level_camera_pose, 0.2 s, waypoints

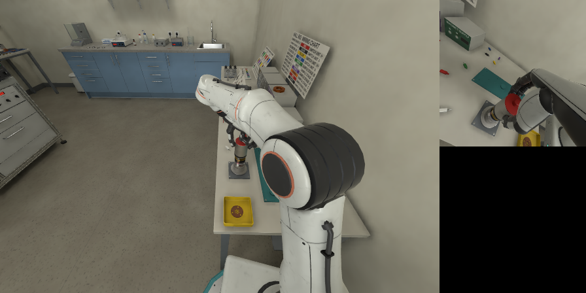R 101 484 544, 0 100 0, 100 0 -3, 52, tips 21 29 177, 33 102 178, 9 102 178, -15 61 79, -31 59 72. Camera 682, 0 68 73, 100 0 0
R525621386500600500600500497052t500500500i500500500m500500500r500500500l500500500

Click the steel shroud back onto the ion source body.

R525621386500600500600500497037t502525495i499487498m500488497r500501500l501500500
